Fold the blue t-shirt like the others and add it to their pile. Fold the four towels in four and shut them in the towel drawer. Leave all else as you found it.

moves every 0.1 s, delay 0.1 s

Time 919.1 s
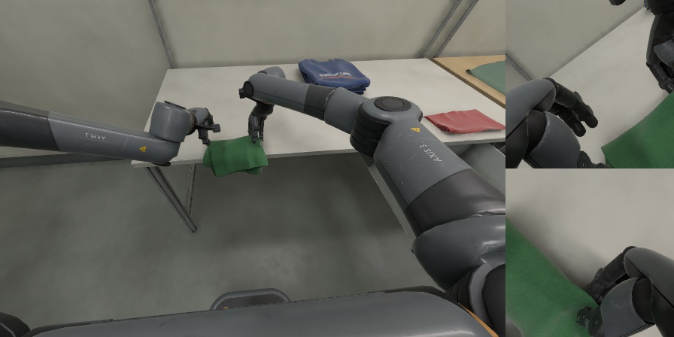C553 R502627382495580440478557579001t519543622i525560625m506560627r487550621e559557317 L465607364506596526503526404045t517484624i526423625m506423625r485423621e395524282 E495552

L501507477515498503500
L502508477515498502500
L502509479515498502500e499518505
L502510480515498503500e503517509
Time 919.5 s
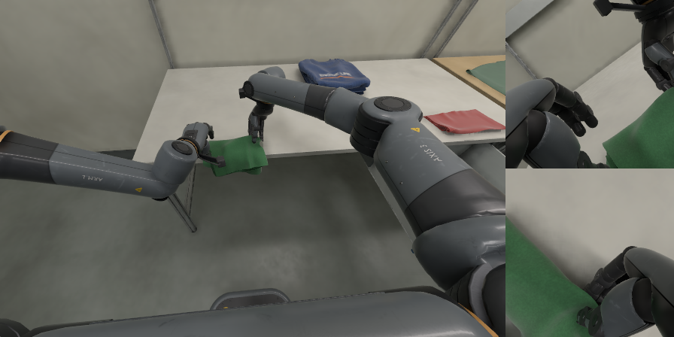C553 R502627382495580441478557579001t519543622i525560625m506560627r487550621e559557317 L466609354503588548504548412045t517484624i526423625m506423625r485423621e392532283 E495552

L502511482515498503500e506523511
L502513482515497503500e505531511
L502516483515497503500e504540509
L502519484515497503500
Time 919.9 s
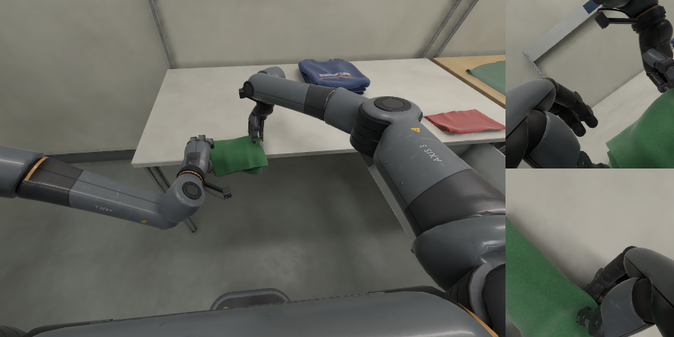C553 R502626382495580441478557579001t519543622i525560625m506560627r487550621e559556317 L467613346498575566505566425044t517484624i526423625m506423625r485423621e394545287 E495552

L502521484515497503500e511541509
L504522484515498502500e510545504
L504522485514498502500e509546499
L502520487512498502500e508541495
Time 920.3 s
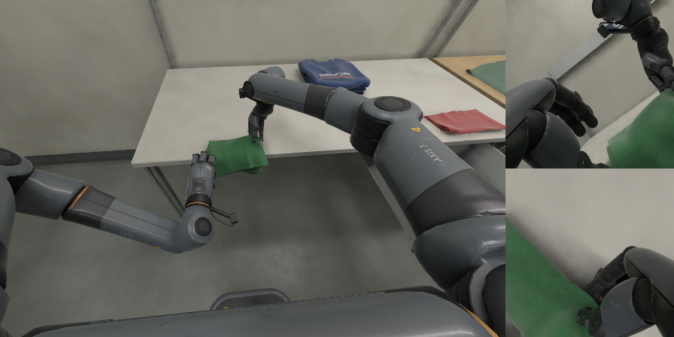C553 R502626382495580441478557579001t519543622i525560625m506560627r487550621e559556317 L469622340494559581505581441044t517484624i526423625m506423625r485423621e398563289 E495552

L502516491509499501500e506531494
L502512493506499501500e505522495
L501506496504499501500
hold
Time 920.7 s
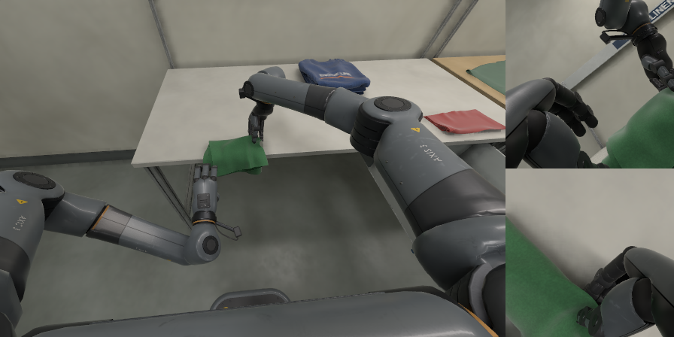C553 R502627382495580441478557579001t519543622i525560625m506560627r487550621e559557317 L469627337491550586505587451044t517484624i526423625m506423625r485423621e401574287 E495552

hold
hold
L500497504498500500500t499494500i499506500m500506500r500505500
L500493509496500499500t499489500i499512500m500512500r501511500e492495496
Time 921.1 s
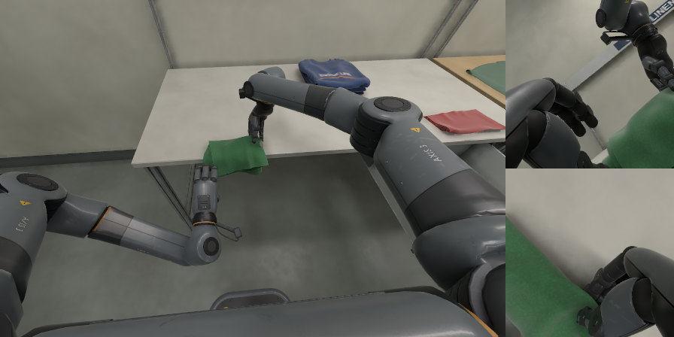C553 R502627382495580441478557579001t519543622i525560625m506560627r487550621e559557317 L469626338491550586505586450042t517483624i526424625m506424625r485424621e400573287 E495552

L499489514493500499500t500488500i499513500m500513500r501512500e487493492
L498486517491500499500t500489500i499506500m500508500r501511500
L499485521491500499500t500496500i500505500m500506500r500505500
L500487523490500499500t500497500r500503500
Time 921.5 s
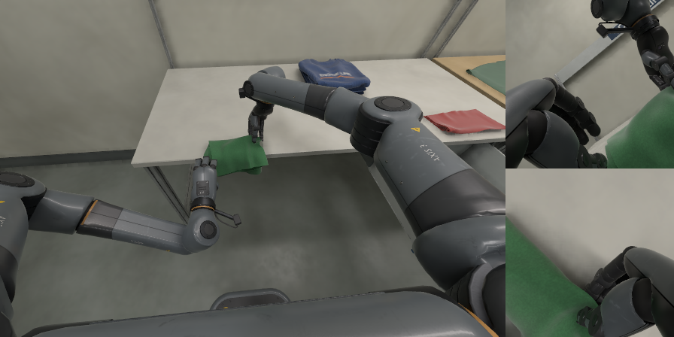C553 R502626382495580441478557579001t519543622i525560625m506560627r487550621e559556317 L469621345492560579506580440017t517470624i525436625m506437625r486437621e396568285 E495552

L500489525489500499500t500497499i500505499m500502499
L499492525489500499500t501490497i499507498m500503498e496481502
L498495526488500499500t500499500i500500499m500500499e500482504
L499498527486500498500i500498501m500499501e500482504
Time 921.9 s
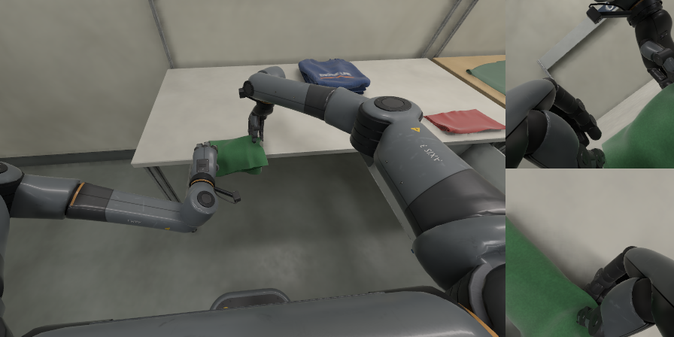C553 R502627382495580441478557579001t519543622i525560625m506560627r487550621e559557317 L468618356493574567507568427006t517464622i524442624m506440624r486438621e394560286 E495552

L500500529485500498500
L500500529485500499500
L501501526486500499500
L501503522487500498500
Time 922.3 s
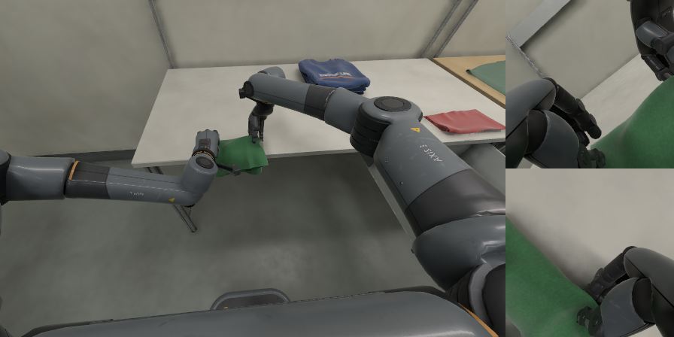C553 R502627382495580441478557579001t519543622i525560625m506560627r487550621e559557317 L469620367495587549508549413013t517468624i525439625m506438625r486438621e396555288 E495552

L500507516489500498500
L499511510493500499500e507498506
L499513506496500500500e507500506
L499512503497500500500
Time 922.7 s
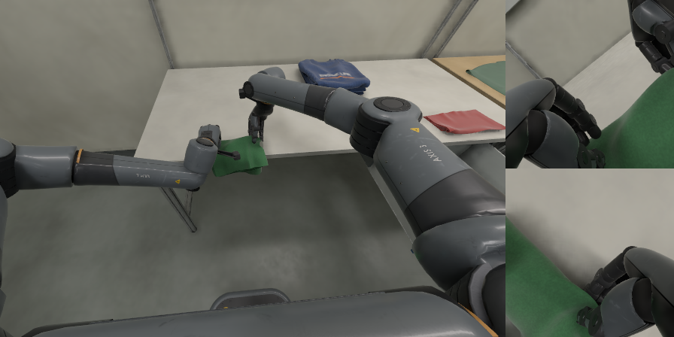C553 R502627382495580441478557579001t519543622i525560625m506560627r487550621e559557317 L469625372496592538509538408013t517468624i525439625m506438625r486438621e399554291 E495552

L500507501
hold
L500500499
hold
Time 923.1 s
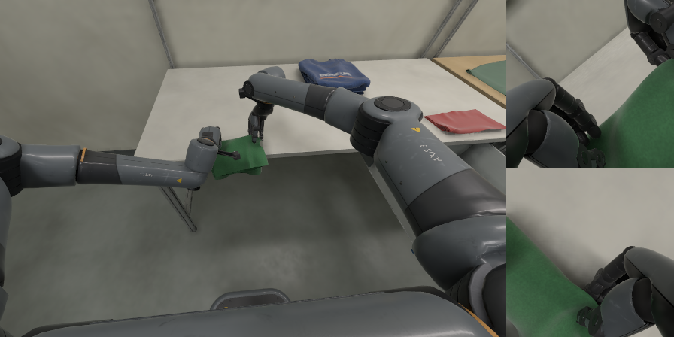C553 R502627382495580441478557579001t519543622i525560625m506560627r487550621e559557317 L469626373497593537509537407013t517468624i525439625m506438625r486438621e399554291 E495552

hold
hold
hold
hold
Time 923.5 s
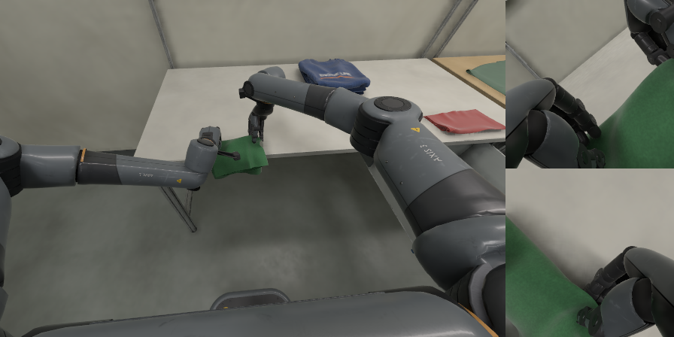C553 R502627382495580441478557579001t519543622i525560625m506560627r487550621e559557317 L469626373497593537509537407013t517468624i525439625m506438625r486438621e399554291 E495552

hold
hold
hold
L500501502
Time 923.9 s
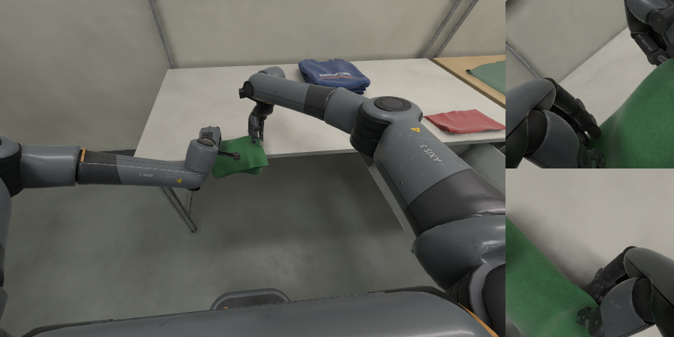C553 R502627382495580441478557579001t519543622i525560625m506560627r487550621e559557317 L469626373497593537509537407013t517468624i525439625m506438625r486438621e399554291 E495552

L500502503
L500502503499500500500
L499502503
L499502503499500500500
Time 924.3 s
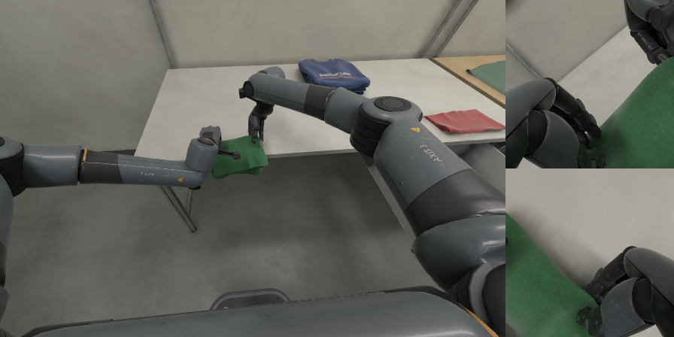C553 R502627382495580441478557579001t519543622i525560625m506560627r487550621e559557317 L468627374497593536509536407013t517468624i525439625m506438625r486438621e399555291 E495552

L500503503
L500503503
L500503502499499500500
L500503501
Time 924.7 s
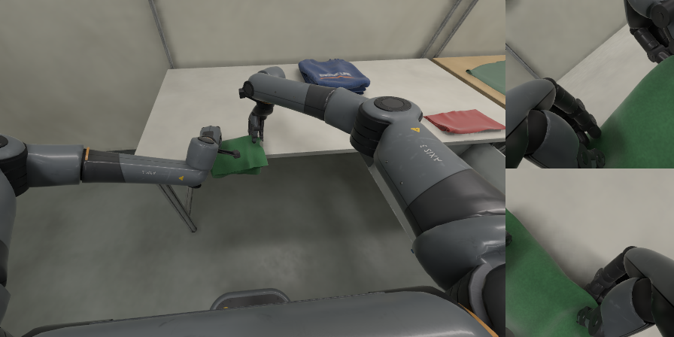C553 R502627382495580441478557579001t519543622i525560625m506560627r487550621e559557317 L468628375496594535509535407013t517468624i525439625m506438625r486438621e400555292 E495552

L500504501
L499505500
L500500500t501501500
Li500500499
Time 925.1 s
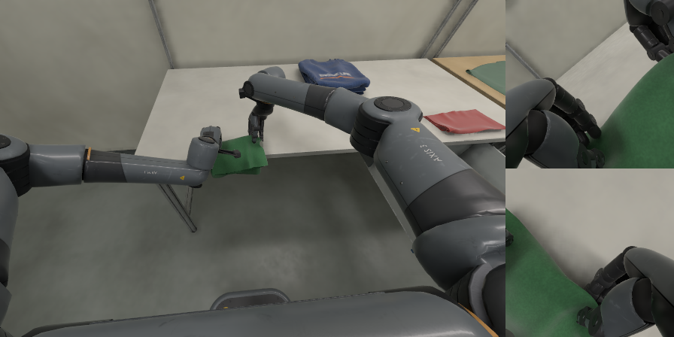C553 R502626382495580441478557579001t519543622i525560625m506560627r487550621e559557317 L468628375496594534510535407012t517467623i525439625m506438625r486438621e400555292 E495552

hold
L500501500
hold
hold
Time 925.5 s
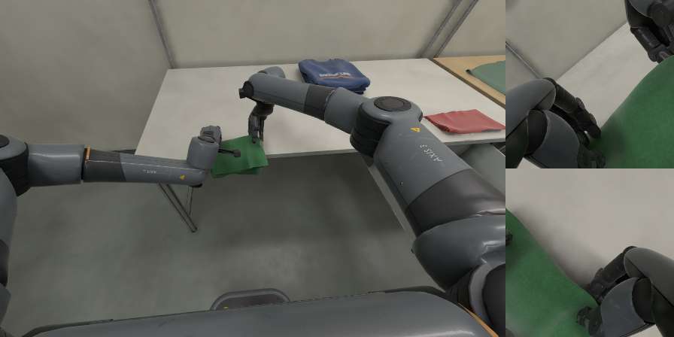C553 R502627382495580441478557579001t519543622i525560625m506560627r487550621e559557317 L468628375496594534510535407013t517468623i525439624m506438625r486438621e400555292 E495552

R500500501 L499501503
R500500502501500500500 L499501505
R500501503502500500500 L499501507
R500501504502499500500 L500501509
